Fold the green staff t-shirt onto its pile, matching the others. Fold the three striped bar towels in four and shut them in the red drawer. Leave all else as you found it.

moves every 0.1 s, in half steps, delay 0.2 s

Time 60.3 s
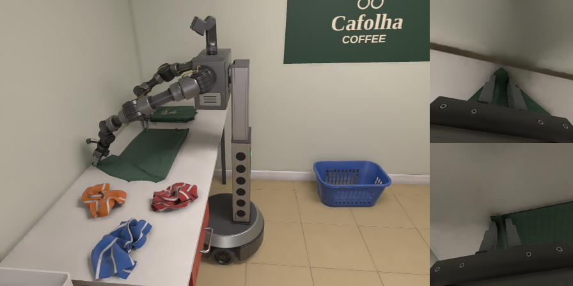C527 R362728760500600500599500488019e411625775 L310727639450586506512500599022e391633610

R504506499500500500496 L500508500499500498495
R507506500
R507506500500500500497 L500508500499500498496
R507506500
R506506501
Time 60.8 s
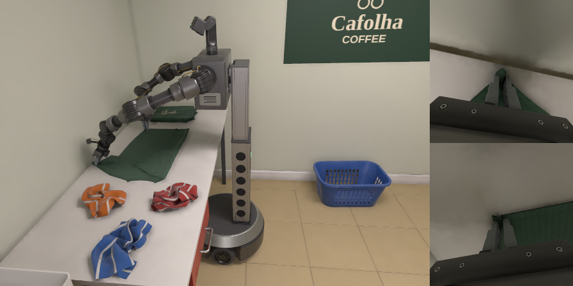C527 R363728760500600500599500488006e411625777 L310727639450586506512500599005e391633610

hold
R503506500
hold
L500508497500500500495
hold
hold
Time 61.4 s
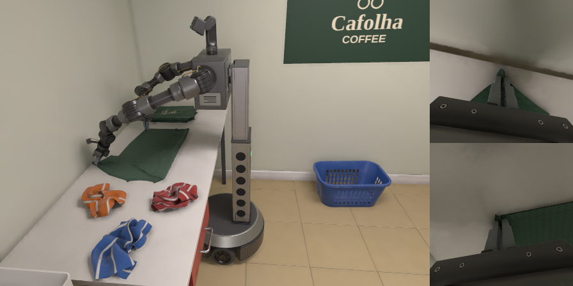C527 R364728760499600500599501488006e411624778 L310727639450586506512500599005e391633610

hold
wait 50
R503502500 L503498498
R503498500e496490501 L506486498499500496500
R502494499 L510468497
R502488499 L516454498
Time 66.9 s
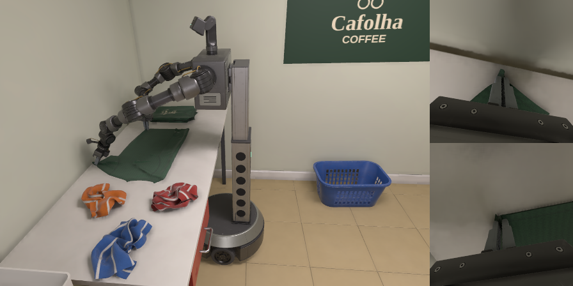C527 R364728760500600500599500488006e411624778 L311726639450586506512500599003e391631608

R503482500 L522448497500500497500
R503480500 L527446496
R504482499 L527446496499500496500e494452465
R504484499 L528450497e497456468
R504486499 L529452496e500458466
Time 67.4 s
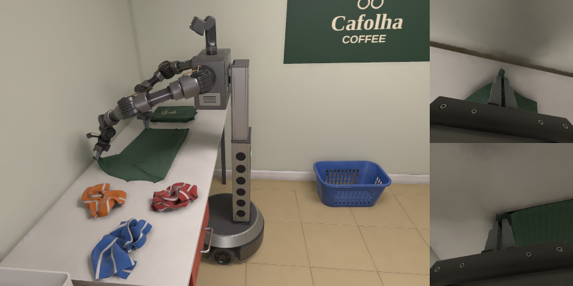C527 R364724759500600500599500488006e411620780 L316713638452588506513500599003e389621598

R504486499500500503500 L534454496
R508486497501500504500 L537452496
R509484499502502506500 L541450495
R513486498501500504500 L543450494
R514488500499500506500 L543454494
